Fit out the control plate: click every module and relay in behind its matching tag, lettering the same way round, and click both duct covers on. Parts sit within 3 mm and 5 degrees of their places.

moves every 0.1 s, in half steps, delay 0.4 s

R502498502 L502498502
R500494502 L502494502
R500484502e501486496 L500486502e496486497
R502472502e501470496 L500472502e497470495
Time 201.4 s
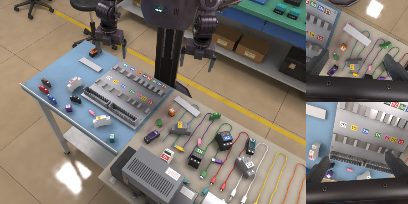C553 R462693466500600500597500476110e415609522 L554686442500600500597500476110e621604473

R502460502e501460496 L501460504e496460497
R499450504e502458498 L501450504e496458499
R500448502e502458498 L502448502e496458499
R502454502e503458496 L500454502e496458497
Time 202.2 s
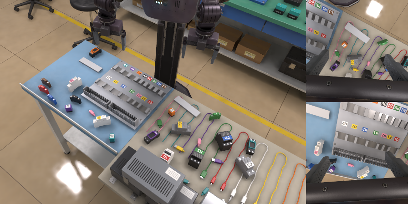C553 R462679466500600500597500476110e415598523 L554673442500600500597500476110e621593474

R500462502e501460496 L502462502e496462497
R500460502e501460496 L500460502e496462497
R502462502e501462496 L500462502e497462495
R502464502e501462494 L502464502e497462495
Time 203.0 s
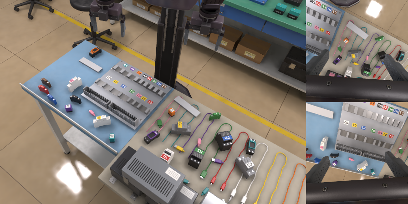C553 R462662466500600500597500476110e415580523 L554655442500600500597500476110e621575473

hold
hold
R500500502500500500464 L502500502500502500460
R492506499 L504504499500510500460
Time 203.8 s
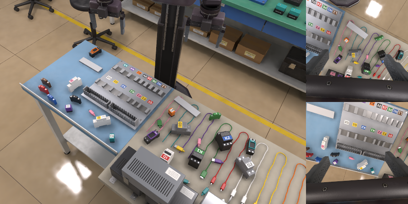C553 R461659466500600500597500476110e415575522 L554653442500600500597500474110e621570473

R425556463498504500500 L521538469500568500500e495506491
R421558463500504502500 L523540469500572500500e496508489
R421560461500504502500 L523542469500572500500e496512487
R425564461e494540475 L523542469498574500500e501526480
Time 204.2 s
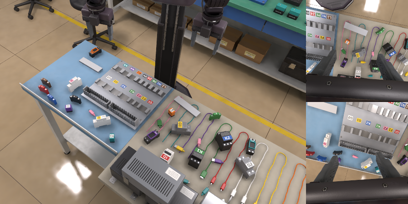C553 R452667461500600501597500475074e413579522 L557658438500600500585500447073e622572472

R431568464498504500500e490556472 L525542470498574500500e506538477
R438576468e493560470 L525542470500572500500e504534478
R446584473498502502500e497564467 L523542469500572500500e499532480
R455590478498502502500e501568468 L523540469498572500500e499532482
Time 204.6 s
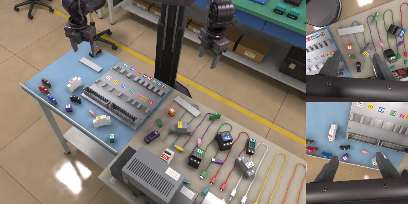C553 R434681452500600501596500472074e411585519 L562668431500600500544500410063e621574470

R464596482e505566466 L523540469498572500500e501536482
R474600488498502500500 L523540469500574500500e497536479
R481600491e516562464 L525542470500574500500e497534481
R491590494e517564470 L523542469498572500500e499538484
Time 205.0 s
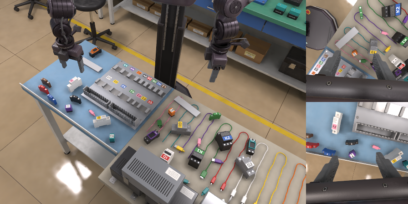C553 R421699445500600500595500470074e410598513 L567677423500600500490500401063e623581466

R498576498 L523542469498572500500e495536483
R500554500 L523540469500574500500e491534482
R502532500 L523540469500574500500e489534482
R502514502 L523542469498572500500e488532484
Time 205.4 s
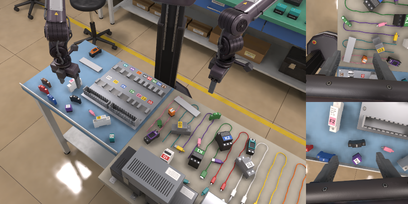C553 R414721442500600500595500468074e411611507 L572687416500600500438500421063e624589462

L523542469498572500500e488536484
R502498502 L523540469500574500500e484534483
L523540469500574500500e481532483
L521542469498572500500e484536485
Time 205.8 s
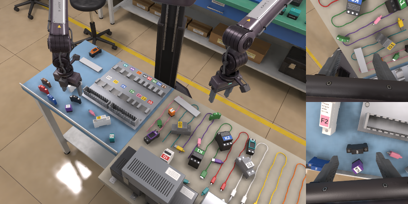C553 R414733441500600500595500469074e414619504 L577697408500600500406500466063e623597460

L521542469498572502500
L523540469500574500500e473526481
L523540469500574500500e469528481
L523542471500572500500e469536481
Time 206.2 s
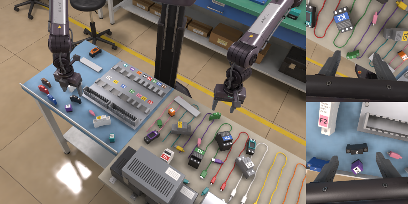C553 R414733441500600499595500469074e414620504 L582706401500600500402500522063e621604457

L523540471498570500500e468536487
L519534473498564500500e464530486
L516530478498554500500e466530486
L512520486500540500500
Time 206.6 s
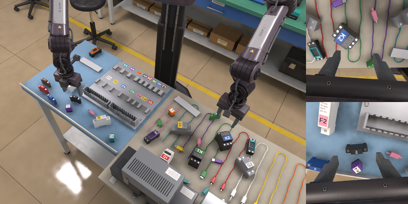C553 R414733441500600500595500469074e414620503 L587717393500600500429500570063e617610454

L508512491500526500500
L505504497498512500500
hold
L501498504500500500500
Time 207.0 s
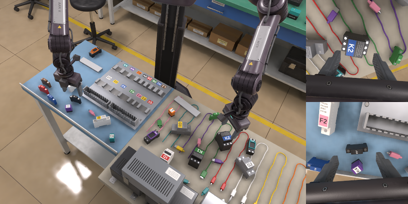C553 R414733441500600499595500468074e414620504 L591724387500600500467500594063e611617451

hold
hold
hold
hold
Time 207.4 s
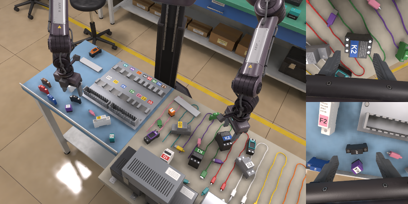C553 R414733441500600499595500469074e414620504 L592725386500600500475500597063e609618450

R501498504 L501496506
R501496506
hold
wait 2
R500510500 L497508506
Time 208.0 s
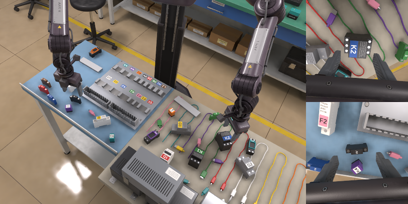C553 R414733441500600500595500469074e414620504 L592725386500600500475500597063e609618450

R500526500 L497520506
R502542500 L499534504
R502552500500502500500 L499544504
R502548502 L499540504
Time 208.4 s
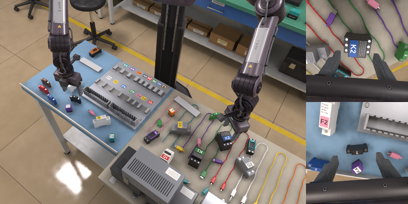C553 R414733441500600499595500468074e413619504 L592725386500600500475500597063e609618450

R500536502 L502530502
R499522504 L500518502
R501512504500500502460 L501508504498500500460
R502502502500500502460 L501502504498500500460
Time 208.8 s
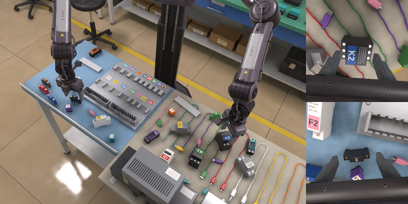C553 R414743441500600500595500468074e416625501 L591734387500600500475500597063e607623450

R501498504500500500460 L501500504500500500460
R499498504500500500460
R500498502500500500460 L499498504500500500460
R500498502500500500490 L501498504500500500460
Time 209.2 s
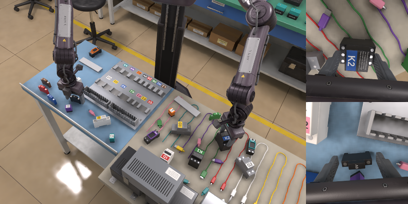C553 R414748441500600500595500468074e419629500 L591738387500600500475501597063e605626450

R502498502500500500490 L501498504500500500490
R501498504500500500490 L501498504500500500490
L501496504500500500490
R500488502 L501484504
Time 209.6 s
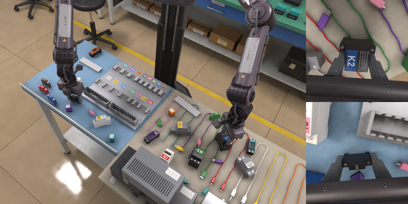C553 R414747441500600500595500468053e419630500 L591738387500600500475500597043e604626450

R502474502 L499468504
R501454504500498500500 L499446504
R502436511500496500500 L499426506500498500500
R508424524500484500500 L487414516500488500500
R516422541500468500500e470444536 L471414532500476500500
R524440563500452500500 L451436553500460500500
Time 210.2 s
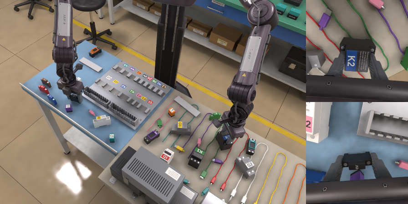C553 R414745441500600500595500468053e418628500 L591735387500600500475500597043e606624450

R534462578500438500500e466476557 L434464566500448500500
R535482585500432500500e470494560 L425486573500442500500
R535496583502432498500e479506557 L423496575500438502500
R535508585502432498500e481512552 L423504575502436502500
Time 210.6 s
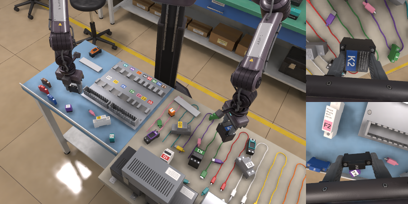C553 R416730445500600500598500481053e411617508 L588718390500600500466500594043e614613452

R537510583500432500500e485516552 L425508573502438500500
R537510583500432500500e488514551 L425508573500438500500
R535512583500434500500e491508545 L425508575500438500500
R531510570500444500500e494506536 L425506573500438502500
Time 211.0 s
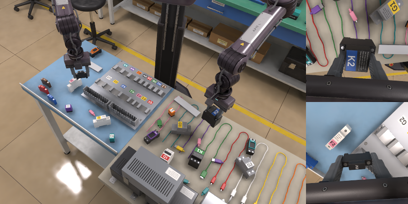C553 R424725463500600500595500530053e403614523 L572714405500600499430501571043e619613455

R525506557500454500500e497510532 L425506573500438502500
R518504541500466500500 L425508573502438500500
R512504528500478500500 L425508573502438500500e446522483
R508502513 L425506573500438500500e438516484
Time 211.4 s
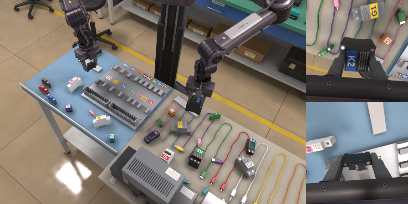C553 R432727481500600500567500574053e400617535 L555716421501600499405501531043e615618453

R503498505500498500500 L427506573500438500500e428508484
R502498502 L425508573500438502500e425502486
L427508573500438502500e416504490
L427506573500438500500e414510496
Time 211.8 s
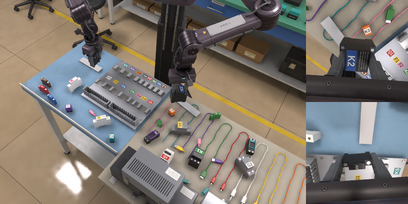C553 R436729491500600500545500589053e399618542 L538718437500600500401500484043e605623449

L430506572500438500500e413510502
L437508563500446502500e422504506
L451512551500456502500e436512510
L471518532502472500500
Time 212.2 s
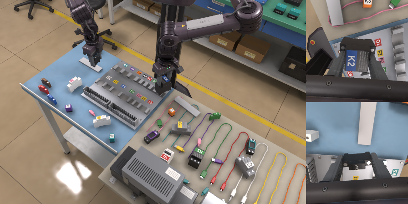C553 R436729491500600500544500590053e399618542 L521720453500600499420500440043e589624447

L487518516502486500500
L497510506
hold
L504498503
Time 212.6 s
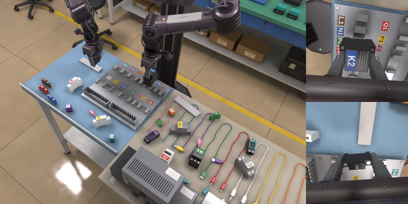C553 R435729492500600500544500590053e399618542 L506723467500600499450499413043e572627448

hold
hold
hold
hold
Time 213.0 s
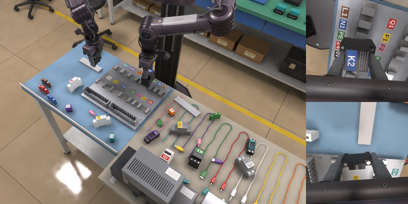C553 R436729491500600500544500590053e399618542 L504726469500600500456500410043e569629449

L504498499
hold
hold
hold
B503498497
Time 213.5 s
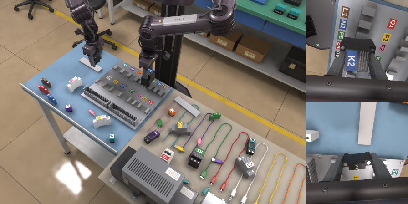C553 R436729491500600500544500590053e399618542 L504726469500600500456500410043e569629449

B511492490
B523483480
L494500497500498500500 B533475472
B538470467
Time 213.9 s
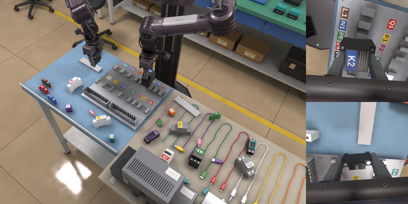C553 R436729491500600500544500590053e399618542 L504726468500600500456500410043e570629449

B539469466
B536472468
B529478474
B518486483
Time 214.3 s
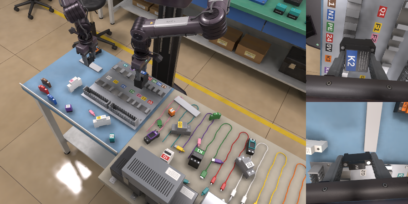C553 R425728490499600499549501587053e390618542 L492726464499600500451499413043e555630440

L513494504 B507495493
hold
hold
hold
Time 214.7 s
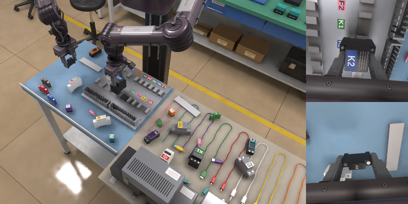C553 R401730488501600500557500582053e374618545 L465727455500600500443500418043e528629426

hold
hold
hold
hold
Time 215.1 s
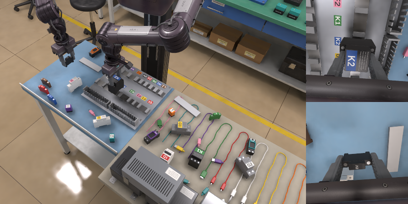C553 R401728489500600499558501581053e372618545 L465726455499600500442499418043e526629424

hold
hold
L502506502
L500516502
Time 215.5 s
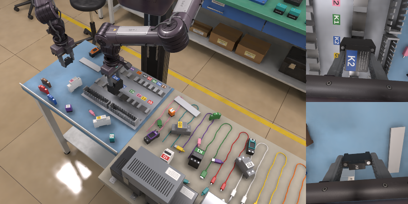C553 R399729489500600500558500581053e372618545 L463726455500600500442500418043e525630424

L500520500
L502518500
L504518503
L504518501
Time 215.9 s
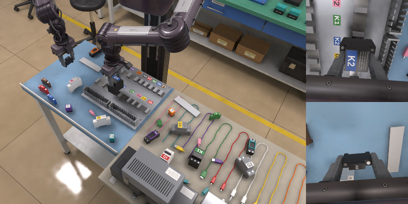C553 R400729489500600500558500581053e372618545 L464727455500600500442500418043e525630424

L504518501
L504518501
L504518501
L504522501
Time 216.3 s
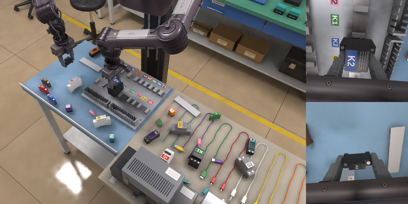C553 R400729489500600500558500581053e372618545 L464732455500600500442500418043e524633425

L504528501
L504530501
L506530501
L506528501
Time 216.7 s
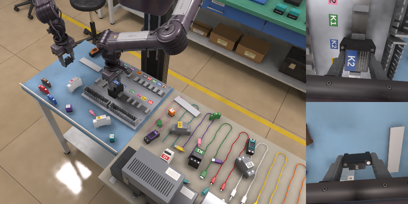C553 R400729489500600500558500581053e372618544 L463734455500600500442500418043e524634426

L506518501
L506506501
L506498501
L506494503
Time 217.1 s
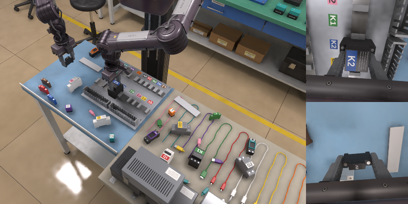C553 R400729489500600500558500581053e372618544 L463735455500600500442500418043e524634426

L506492503
hold
hold
hold
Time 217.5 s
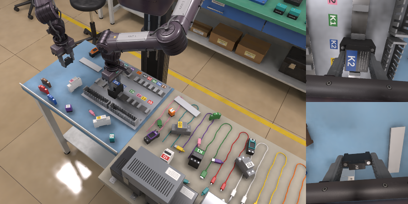C553 R400729489500600500558500581053e372618544 L463735455500600500442500418043e524634426

L504494503500500500514
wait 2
L504494501
L504496501
L502488500
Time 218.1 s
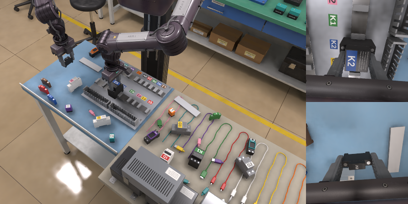C553 R400729489500600500558500581053e372618545 L463735455500600500442500418043e524634426

R504500501 L502474500500500500534
R515498496 L504454499
R530498491 L511442492500502500500e504448487
R549500484 L530454462500506500500e524434480
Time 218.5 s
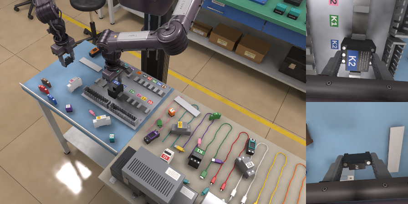C553 R400729489500600500558500581053e372618545 L464734455500600500442500418057e524634426

R569500477 L551474435500508500500
R588500470 L561498423500510500500
R602502470 L564512419500510500500
R606504473e521520396 L562518419500510500500
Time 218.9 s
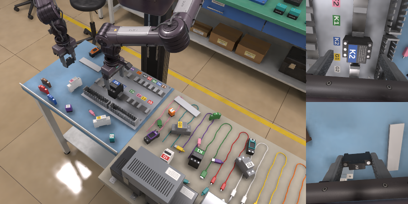C553 R403729488500600500558500581053e372619542 L464725454500600500442500419091e525627424

R605502479e533522394 L562518421500510500500
R604502481e543528398 L561518423500510500500
R608502483e555532400 L561518423500510500500
R610502485e562532405 L562518421500510500500
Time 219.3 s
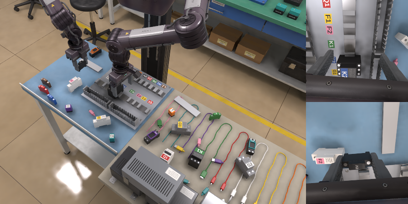C553 R421730481500600500558500581053e374622524 L476723438500600500436500423091e540621419

R609504489500498500500e569532412 L562518419498510500500
R608504493e580534420 L560516421498510500500
R608502495e583532428 L557516424500510500500
R608502499e595516428 L551514433500510500500
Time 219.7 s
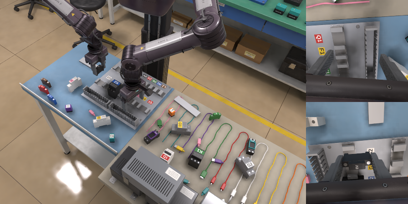C553 R444731477500600500558500581053e383628501 L490727420500600500430500429091e553619418

R605502503e598506435 L541512446498508502500
R592506507e589510454 L530508462498504500500
R576510508 L520504479500502500500
R546516505 L507500493500502500500
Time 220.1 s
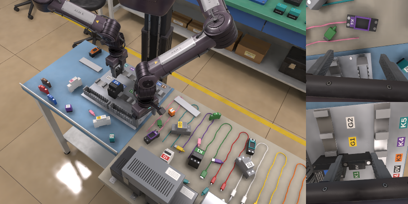C553 R469732474500600500557500582053e401636483 L503732402500600500425500434091e561618419

R520520503 L500498500
R506514503
hold
hold
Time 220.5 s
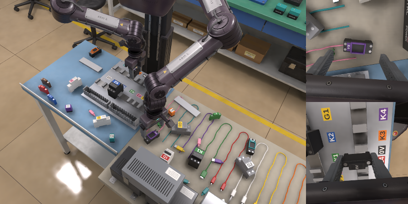C553 R490733475499600500557500582053e421639472 L511734392500600500422500438091e563619420

hold
hold
hold
R497498504 L497498504
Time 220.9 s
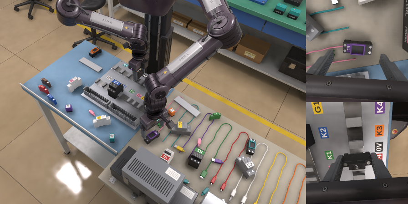C553 R492736475500600500557500582053e424641472 L510734392500600500422500438091e563619420

R495498503 L495498505
hold
L497498504
hold
